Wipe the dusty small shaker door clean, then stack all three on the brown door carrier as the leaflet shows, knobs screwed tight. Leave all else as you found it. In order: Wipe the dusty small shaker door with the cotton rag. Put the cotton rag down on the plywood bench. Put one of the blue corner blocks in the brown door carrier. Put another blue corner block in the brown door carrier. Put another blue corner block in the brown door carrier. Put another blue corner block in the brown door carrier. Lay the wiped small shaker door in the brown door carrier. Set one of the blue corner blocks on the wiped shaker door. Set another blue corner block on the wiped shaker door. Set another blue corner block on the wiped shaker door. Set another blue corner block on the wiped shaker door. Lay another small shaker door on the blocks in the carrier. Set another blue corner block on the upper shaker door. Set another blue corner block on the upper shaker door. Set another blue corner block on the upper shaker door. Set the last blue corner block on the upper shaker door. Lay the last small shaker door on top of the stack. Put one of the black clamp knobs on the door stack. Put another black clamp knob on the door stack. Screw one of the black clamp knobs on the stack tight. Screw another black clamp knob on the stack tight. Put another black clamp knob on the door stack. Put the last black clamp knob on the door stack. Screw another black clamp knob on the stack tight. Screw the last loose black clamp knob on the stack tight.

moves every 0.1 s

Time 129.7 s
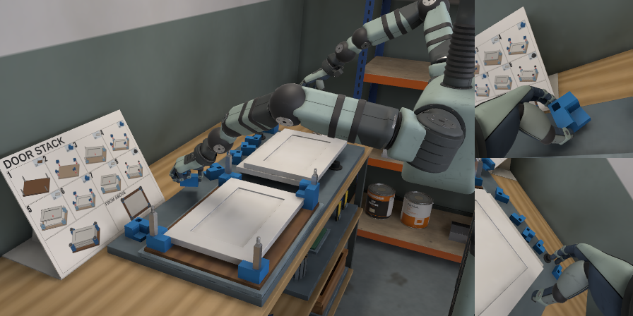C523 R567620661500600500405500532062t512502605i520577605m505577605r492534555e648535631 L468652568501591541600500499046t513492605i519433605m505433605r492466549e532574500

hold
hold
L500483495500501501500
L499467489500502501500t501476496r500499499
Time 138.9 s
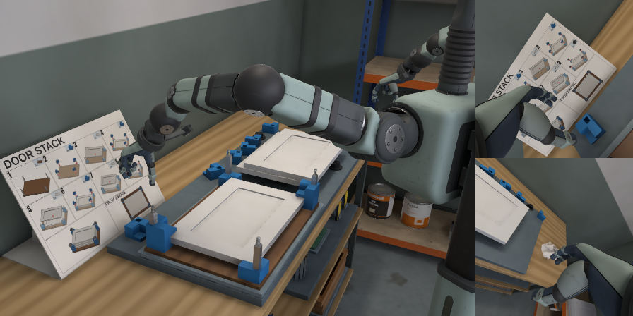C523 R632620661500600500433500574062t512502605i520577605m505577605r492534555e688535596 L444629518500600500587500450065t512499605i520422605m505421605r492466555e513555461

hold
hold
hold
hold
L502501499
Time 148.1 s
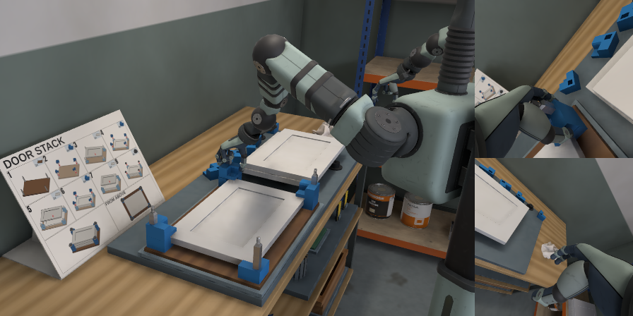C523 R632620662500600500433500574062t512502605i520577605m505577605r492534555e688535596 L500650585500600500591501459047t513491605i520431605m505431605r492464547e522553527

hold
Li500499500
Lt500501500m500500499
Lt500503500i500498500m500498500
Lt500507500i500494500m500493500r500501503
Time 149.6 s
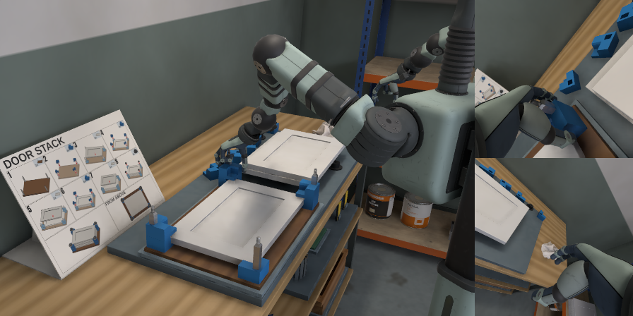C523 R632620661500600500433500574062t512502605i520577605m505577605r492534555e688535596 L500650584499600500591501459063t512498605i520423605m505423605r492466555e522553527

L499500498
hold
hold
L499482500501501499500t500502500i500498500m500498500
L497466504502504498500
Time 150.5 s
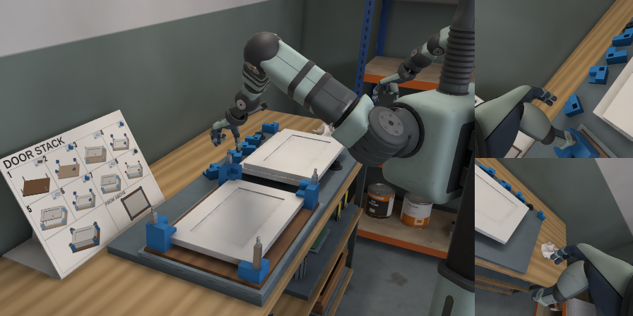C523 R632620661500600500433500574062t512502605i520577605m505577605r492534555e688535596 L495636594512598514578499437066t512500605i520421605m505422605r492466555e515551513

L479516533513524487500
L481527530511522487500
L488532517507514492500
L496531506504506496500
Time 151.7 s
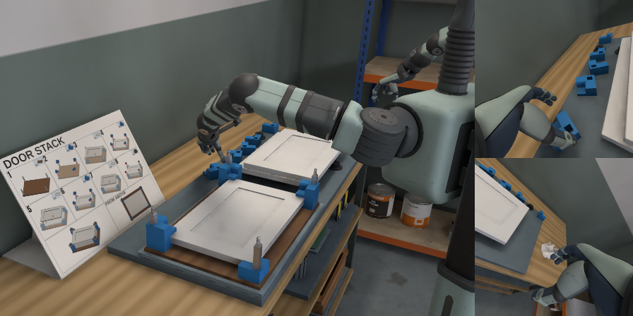C523 R632620661500600500433500574062t512502605i520577605m505577605r492534555e688535596 L487651607534591522555500416066t512500605i520421605m505422605r492466555e509573517

L500508499500501500500
L500517500
L500522500
L500520500
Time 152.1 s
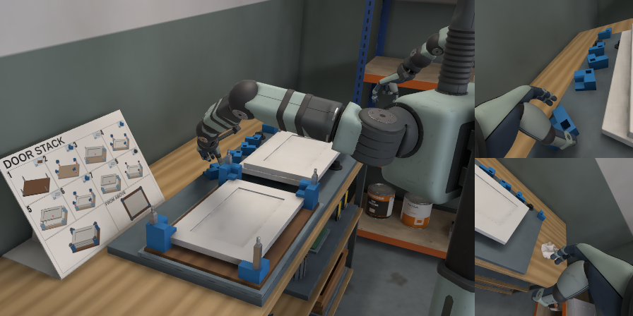C523 R632620661500600500433500574062t512502605i520577605m505577605r492534555e688535596 L487658607535591522554500416066t512500605i520421605m505422605r492466555e509577519

L501517499
L501512499
L501507499
hold
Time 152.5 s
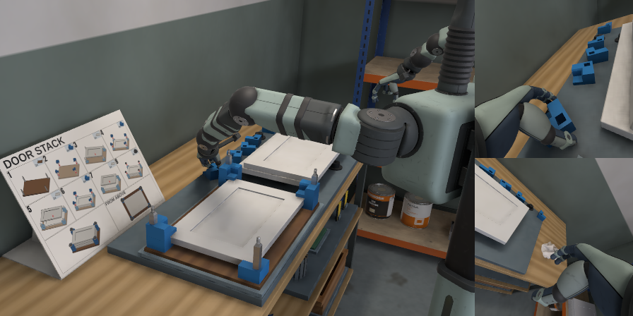C523 R632620661500600500433500574062t512502605i520577605m505577605r492534555e688535596 L487663607535591522554500416066t512500605i520421605m505422605r492466555e510582520

L500499499
Lt500498500i500501500m500502500
Lt500495500i500504500m500505500
Lm500505500
Lt500495500i500504500m500505500
Lt500495500i500504500m500505500
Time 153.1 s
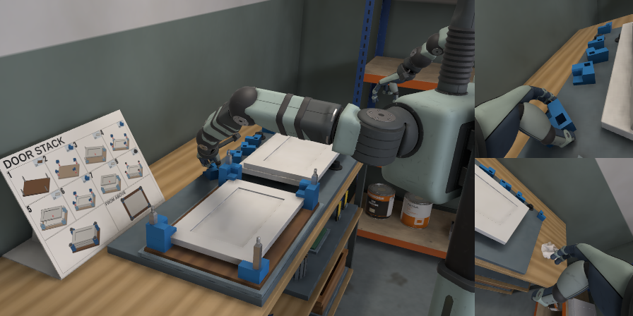C523 R632620661500600500433500574062t512502605i520577605m505577605r492534555e688535596 L487663607535591522554500416057t512496605i520425605m505427605r492466555e510582520

Lt500495500i500504500m500505500
Lt500496500i500504500m500505500
Lt500501500i500505500m500502500
Lt500501500i500505500m500499500
Li500505500m500499500
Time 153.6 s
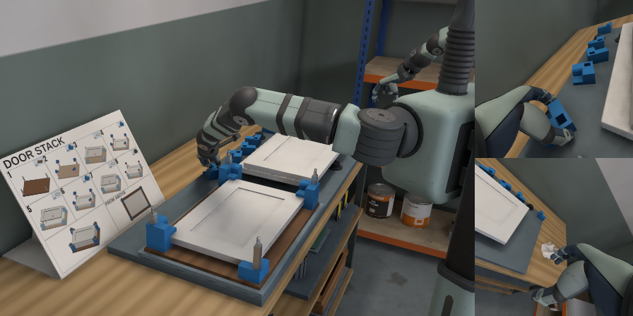C523 R632620661500600500433500574062t512502605i520577605m505577605r492534555e688535596 L487663607535591522554500416051t512494605i520431605m505430605r492466555e510582520

Lt500494500i500501500m500503500
Lt501484499i499504500m500507499r500500498
Lt502476497i499509499m500511498
Lt502476496i499511498m500511497r500500497
L500500499t502476496i499513498m500513497
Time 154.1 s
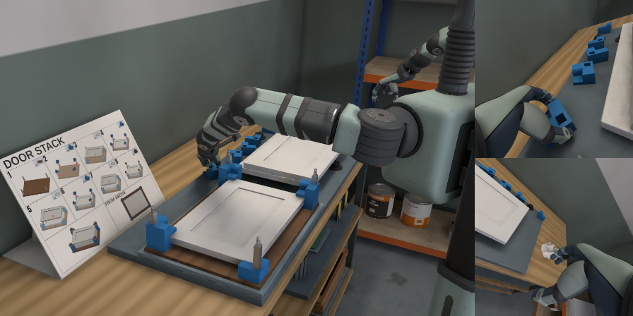C523 R632620661500600500433500574062t512502605i520577605m505577605r492534555e688535596 L487663607535591522554500416047t513491605i520431606m505431605r492466553e510582520

Lr500500498
L501497499r500500498
L501489499r500500498
L500479499
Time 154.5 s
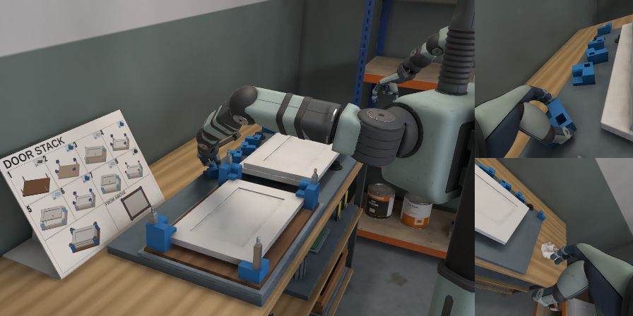C523 R632620661500600500433500574062t512502605i520577605m505577605r492534555e688535596 L487662607535591522554500416046t513491605i520432605m506432605r492466551e510580520

L500476498r500500498
L500479498
L501487499
Lt501476495r500499499
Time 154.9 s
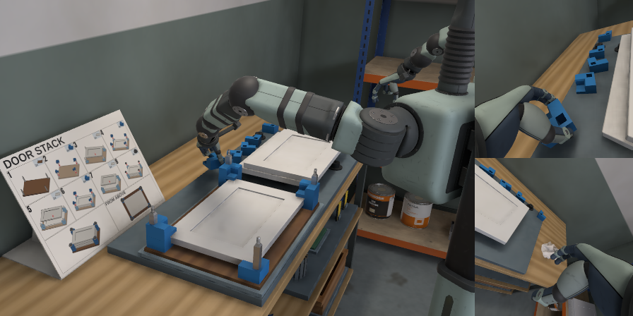C523 R632620661500600500433500574062t512502605i520577605m505577605r492534555e688535596 L487653607535591522554500416046t513491605i520432605m506432605r492466549e509575518

hold
L500499499
hold
Lt501476496r500499499
L500496499
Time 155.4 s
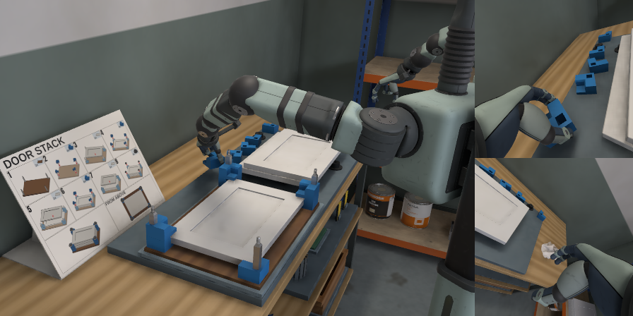C523 R632620661500600500433500574062t512502605i520577605m505577605r492534555e688535596 L487653607535591522554500416046t513491604i520432605m506432605r492465548e509575518

L500482499
L501466497500501500500
L502452490500505501500
L502447479500510500500e498471476
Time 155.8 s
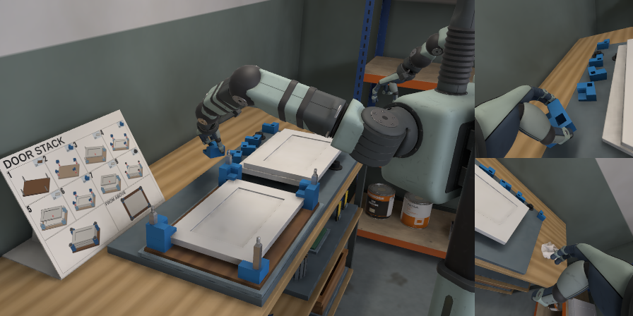C523 R632620662500600500433500574062t512502605i520577605m505577605r492534555e688535596 L487643606535591521553500415046t512491604i520432605m506432605r492464547e510566514

L503455464500517500500e495477467
L505470451500524500500
L505486443499529500500
L505494440499531499500
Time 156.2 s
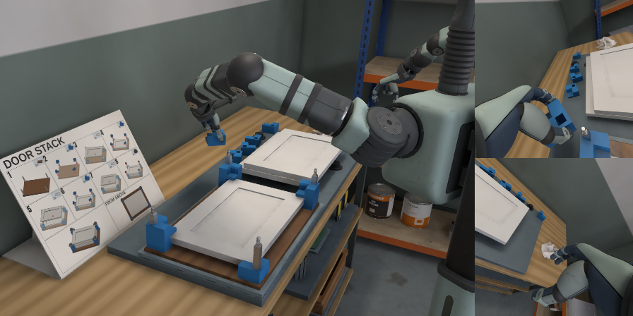C523 R632620661500600500433500574062t512502605i520577605m505577605r492534555e688535596 L489626587539592509522500402046t512491604i520432605m506432605r492464547e508558499

L506499440500531499500
L507500440500531500500
L507499440500531500500
L507499439499531499500
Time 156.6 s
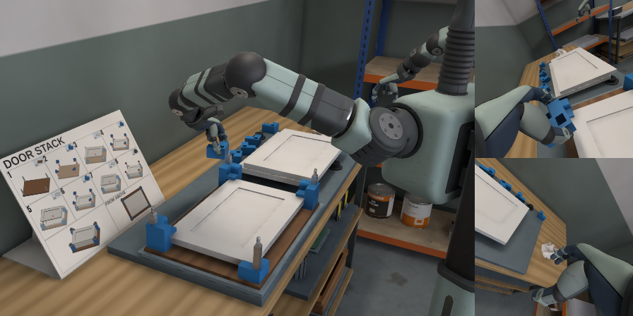C523 R632620661500600500433500574062t512502605i520577605m505577605r492534555e688535596 L493626561539592491477500403046t512491604i520432605m506432605r492464547e508555488

L507499440499530500500
L507499439500531500500
L508499440500531500500
L508499443499530500500
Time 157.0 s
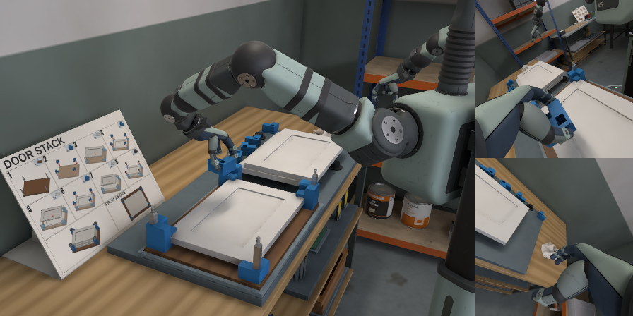C523 R632620661500600500433500574062t512502605i520577605m505577605r492534555e688535596 L496626535531592475437500422046t512491604i520432605m506432605r492464547e512548485

L506499453499524500500
L504499465499518500500
L503500480499510499500
hold
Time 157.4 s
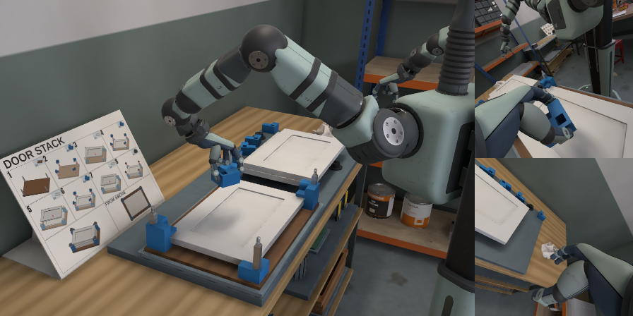C523 R632620661500600500433500574062t512502605i520577605m505577605r492534555e688535596 L499626520523592467419500442046t512491604i520432605m506432605r492464547e516542489

L500500498
L500499499
B500500501
B501498508
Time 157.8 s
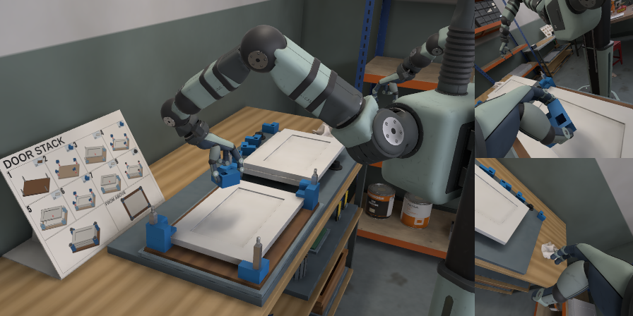C523 R631620661500600500433500574062t512502605i520577605m505577605r492534555e688535596 L498626519524591467418500442046t512491604i520432605m506432605r492464547e515542489

B502494521
B503489536
B504486549
B505483559
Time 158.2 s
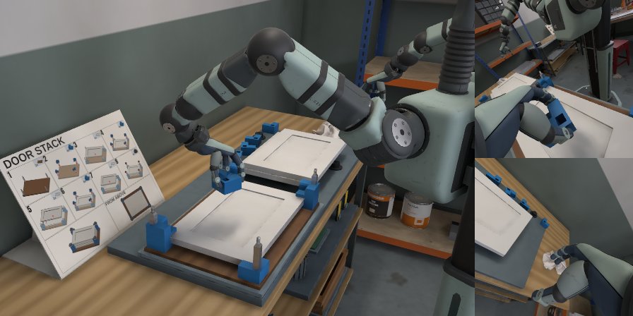C523 R618620664500600500426500567062t512502605i520577605m505577605r492534555e681535605 L500626510527591469424500434046t512491604i520432605m506432605r492464547e520542481

B506481567
Lt503476496m499512498 B507480572
B507480574
B506480571
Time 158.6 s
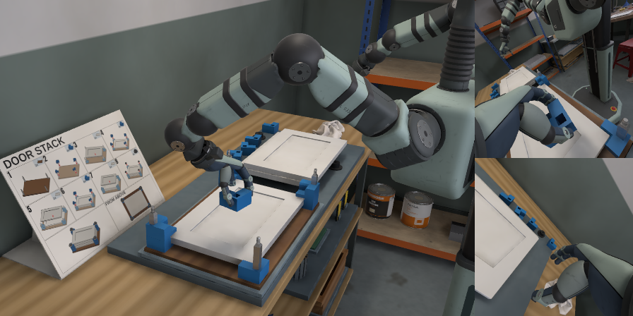C523 R590620666500600500413500550062t512502605i520577605m505577605r492534555e664535621 L507626490533591476440500420046t513491604i520432605m505432605r492464547e532542466

B505482565
B505484556
B504488544
B503491531
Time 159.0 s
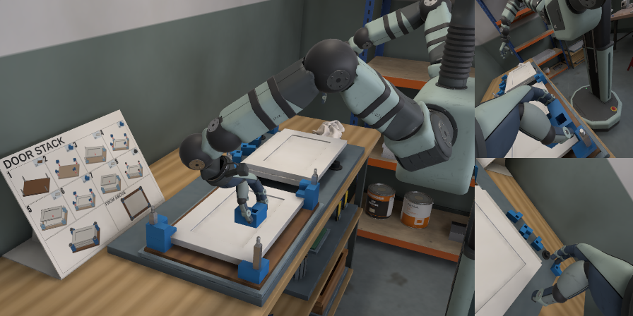C523 R567620663500600500406500535062t512502605i520577605m505577605r492534555e647535631 L515626475536591482455500411046t514491604i520432605m505432605r492464547e544542456

B501496516
Lt500476496i500512499
hold
hold
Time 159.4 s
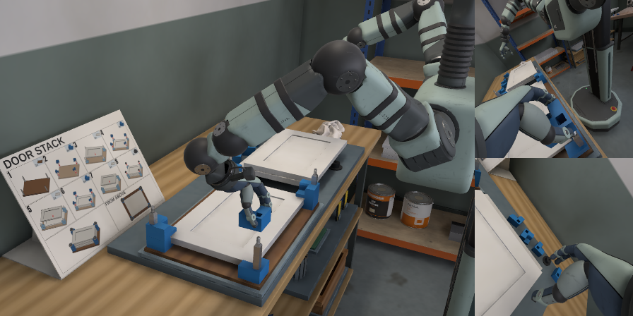C523 R563620661500600500405500532062t512502605i520577605m505577605r492534555e645535632 L516626472537591483457500410046t513491604i520432606m505432605r492464547e546542454

hold
hold
L502502499501500501500
L503505497502500502500
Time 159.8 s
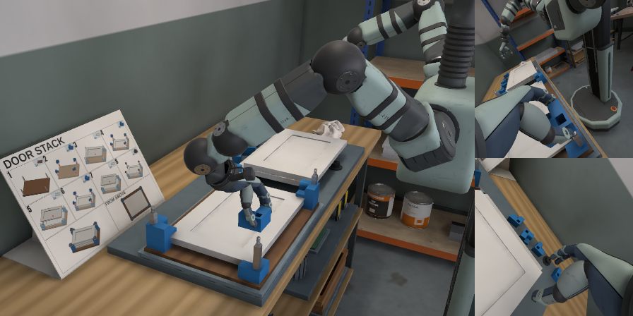C523 R563620661500600500405500532062t512502605i520577605m505577605r492534555e645535632 L516626472537592483457500410046t512491604i520432606m505432605r492464547e546542454

L503504497
hold
hold
L501500500
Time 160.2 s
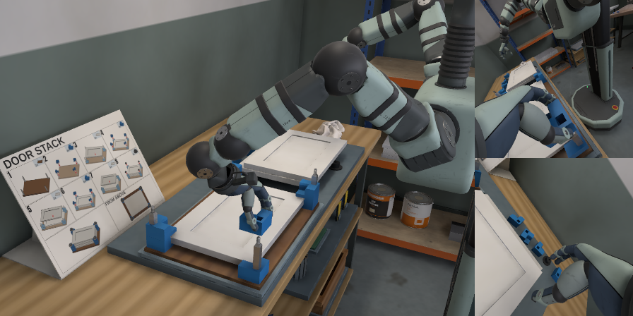C523 R563620661500600500405500532062t512502605i520577605m505577605r492534555e645535632 L517628472535592484457501410046t512491604i520432606m505432605r492464547e546542453

hold
hold
hold
L502506500500499500500
L502514501500498499500
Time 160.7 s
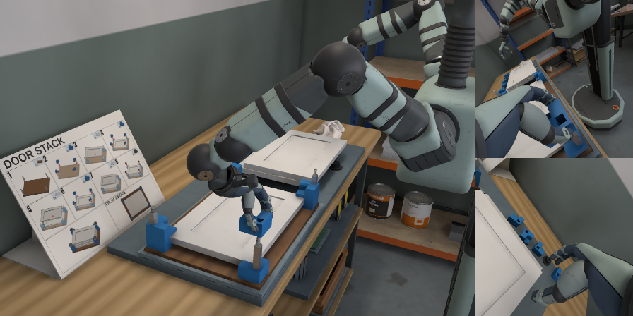C523 R563620661500600500405500532062t512502605i520577605m505577605r492534555e645535632 L517630472536592484458501409046t512491604i520432606m505432605r492464547e546543453

L501517501
L500516500
L501515499
L502513499t503475496i499512498m499512497
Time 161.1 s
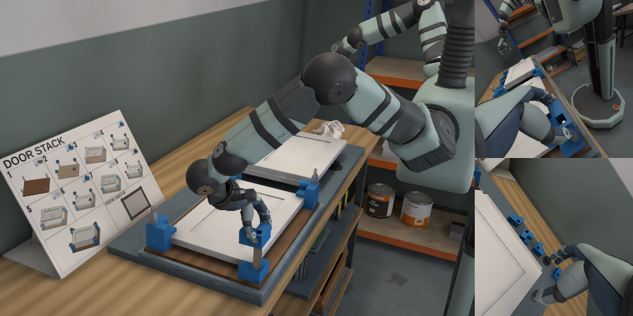C523 R563620661500600500405500532062t512502605i520577605m505577605r492534555e645535632 L517637472537592485459501409046t513492604i520433606m505433605r492464547e543547454

L502508500
hold
hold
L502499501
L502501501
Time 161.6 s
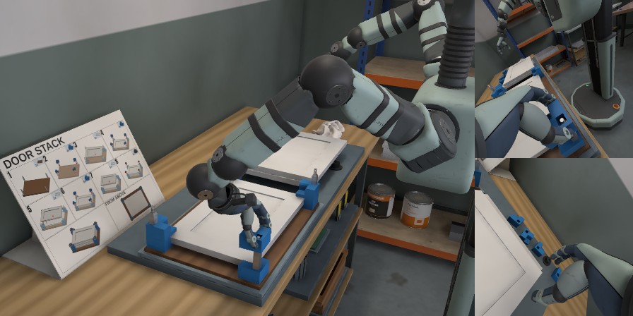C523 R563620661500600500405500532062t512502605i520577605m505577605r492534555e645535632 L517638472537592485459501409046t513492604i520433605m505433605r492464547e542548454

L502513501
L501526501t501474495i499510498
L501529501
L501523501t500480498i499508499m500508498
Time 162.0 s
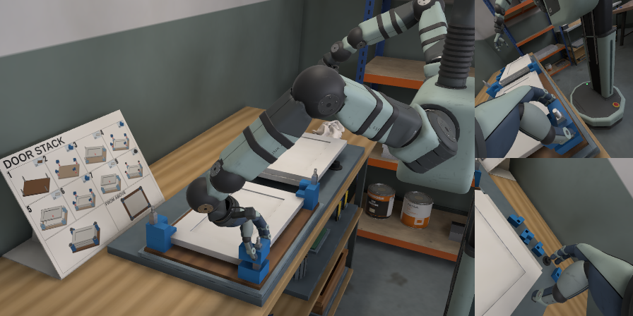C523 R563620661500600500405500532062t512502605i520577605m505577605r492534555e645535632 L517647472537592484459501409046t514492604i520433605m505433605r492464547e538554455

L502513501t500493500i500503500m500503500
Lt500501500i501500500m500499500
Li500499500
Lt499500500i500499500m500499500
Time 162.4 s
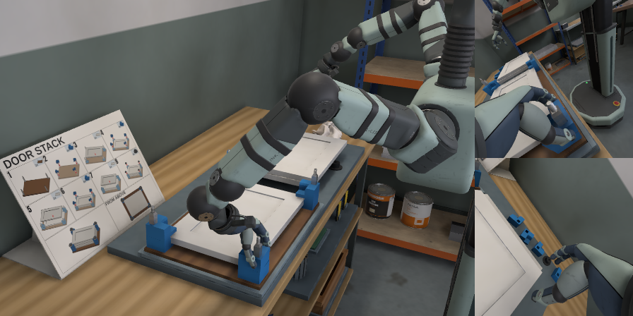C523 R563620661500600500405500532062t512502605i520577605m505577605r492534555e645535632 L517650472537592485458501409050t514495604i520433605m505433605r492464547e537556455

Li500499500m500499500
Lt500502500i500497500m500497500
Lt500505500i500492500m500492500r500501502
Lt500505500i500492500m500492500r500501504
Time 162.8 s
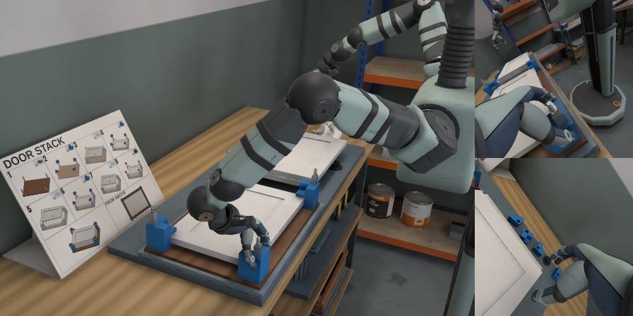C523 R563620661500600500405500532062t512502605i520577605m505577605r492534555e645535632 L517651472537592485459501409054t513497604i520430605m505431605r492464547e537556455

Lt499502500r500501504
Lt499499500r500501505
Lr500501504
Lt500498500r500501504
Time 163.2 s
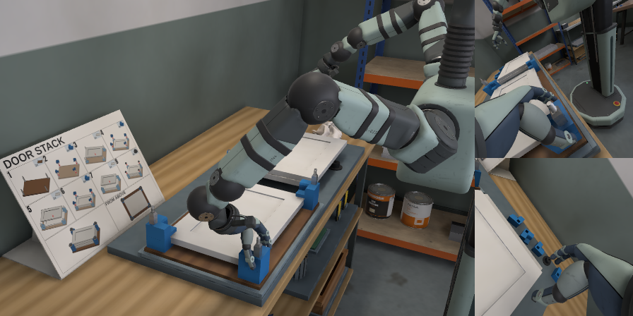C523 R563620661500600500405500532062t512502605i520577605m505577605r492534555e645535632 L517651472537592485459501409063t513499604i520424605m505424605r492466553e537556455

hold
hold
L501489499
L501478499
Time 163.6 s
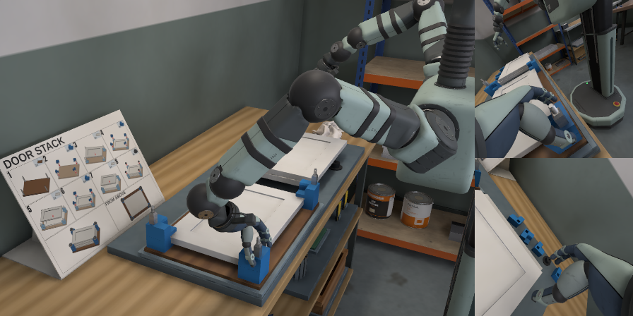C523 R563620661500600500405500532062t512502605i520577605m505577605r492534555e645535632 L517648472537592485459501409062t513498604i520424605m505424605r492467555e538555455

L501469500
L502466500
L501470500
L501479500
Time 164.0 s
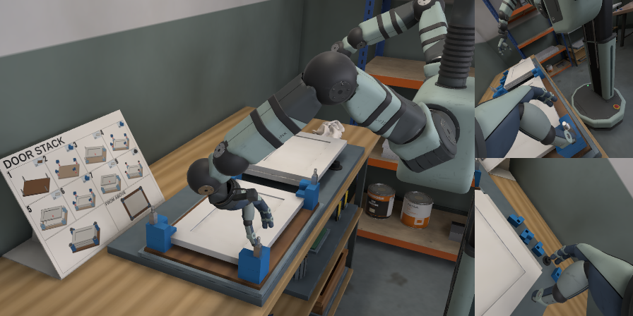C523 R563620661500600500405500532062t512502605i520577605m505577605r492534555e645535632 L517635472536592485459501409062t513498604i520424605m505424605r492467555e543547454

L501489500
hold
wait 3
Lt500501500i499498500m500499500r500500501
Lt500505500i499494500m500496500r500501511
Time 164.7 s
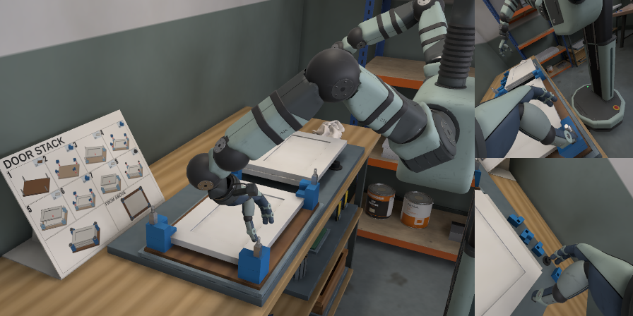C523 R563620661500600500405500532062t512502605i520577605m505577605r492534555e645535632 L517633472537592485459501409062t513498604i520423605m505423605r492467556e544545454

Lt500509500i498490500m499491501r498491533
Lt500511499i498490499m499489500r497461545
Lm499491500r496446534
Lm499495499r499454513
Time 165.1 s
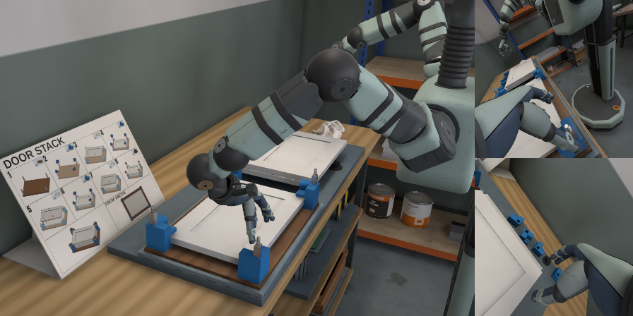C523 R563620661500600500405500532062t512502605i520577605m505577605r492534555e645535632 L517633472537592485459501409081t513509604i518411604m504412606r489435603e544546454

Lr501477500
Lr501491498
hold
Rt500499500i499502500m500501500r500500501
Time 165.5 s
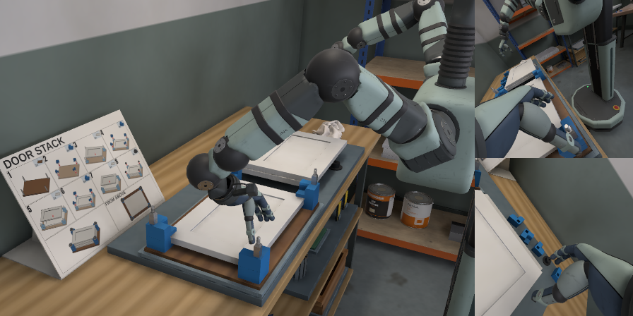C523 R563620661500600500405500532062t512502605i520577605m505577605r492534555e645535632 L517633472537592485459501409081t513510603i518411604m503410605r489411602e544546454

Rt500495500i499506500m499504500r500498511 Lr500499500
Rt500491500i498510500m499508501r499509533
Rt500489499i498510499m498511500r498539545
Rm499509500r498554534
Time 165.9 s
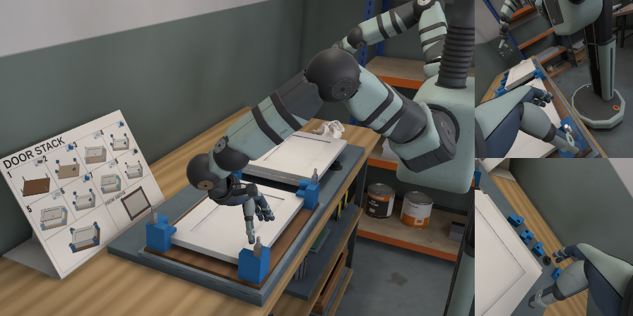C523 R563620661500600500405500532080t512493604i518587605m504585606r491542589e645535632 L517633472537592485459501409081t513511603i518411604m503410605r489410602e544546454

Rm499505499r499541514
Rr500524500
Rr500511498
R501499500500501500500 L501499501500499500500
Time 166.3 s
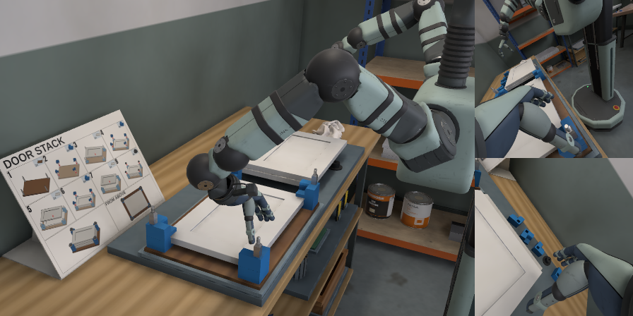C523 R563620661500600500405500532081t512490603i518588605m503589605r490588603e645535632 L517633472537592485459501409081t513511603i518411604m503410605r489410602e544546454

R502501500499505498500 L502495509499493502500
R502503500498509496500 L504491519497485504500
R503504501497514494500 L507493530495478505500
R503505502496518493500 L508497537493474505500e516489488
